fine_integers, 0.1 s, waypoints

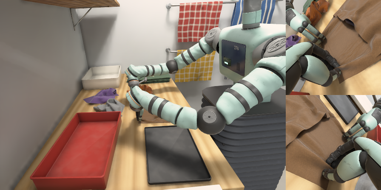R 546 -126 792, 0 0 -100, -6 100 0, 11, tips 13 26 104, 18 50 105, 3 50 105. L 543 12 790, 0 0 -100, -6 100 0, 0, tips 14 -37 101, 18 -47 103, 3 -48 103. Base. Camera 551 714 1258, -4 -90 -43, -100 7 -5
54560,-12623,79246,-946,31385,26,1134,1265,2586,10444,1805,4960,10539,336,4998,10512,54276,1153,79010,887,-31402,47,0,1358,-3734,10052,1760,-4662,10300,331,-4750,10256,0,0,0

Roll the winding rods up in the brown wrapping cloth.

54583,-12325,78988,-937,31364,19,326,1265,2986,10444,1805,4460,10539,336,4498,10512,54217,814,78653,890,-31396,6,0,1558,-5234,9452,1660,-3562,9900,331,-4250,10156,-20,7,-5
